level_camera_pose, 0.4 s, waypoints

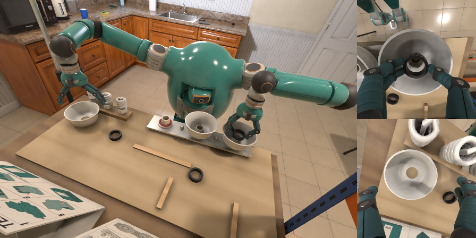R -373 468 603, 2 100 0, 99 -2 15, 126, tips 0 -87 138, 12 86 139, -12 86 139. L 296 477 489, 1 100 1, 90 -1 -43, 45, tips 0 31 145, 12 -31 146, -12 -31 146. Base. Camera 1462, 6 65 75, 100 -9 0
R407617401502600500599498515126t500500500i500500500m500500500 L574619372501600501590499457045t500500500i500500500m500500500 B500500500

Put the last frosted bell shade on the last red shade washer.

R403620401501600499599499514126 L574619372501600501590499457031t500479494i500518496m500516496
